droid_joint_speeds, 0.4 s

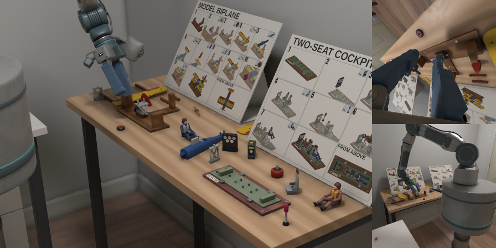R joints -13 60 101 -51 44 122, 542 -15 87, -4 -56 -83, 89 35 -28, 34. Torso joints 337. Base. Camera -646 -1339 726, 68 62 -39, 66 -75 -4

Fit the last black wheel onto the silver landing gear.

[-0.10, 0.04, 0.11, -0.18, 0.16, -0.84, 0.62, 0.000, 0.000, 0.000, 0.000]
